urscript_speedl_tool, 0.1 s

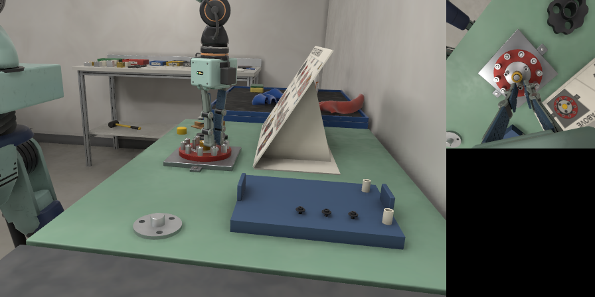R -19 228 859, 0 100 0, 64 0 77, 18. Base. Camera 1137, 1 29 96, 100 -2 0

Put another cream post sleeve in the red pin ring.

speedl(in_tool([-0.005, 0.000, -0.029, 0.00, 0.00, 0.00]), a=5)
rq_move(203)
set_base([0.000, 0.000, 0.00])
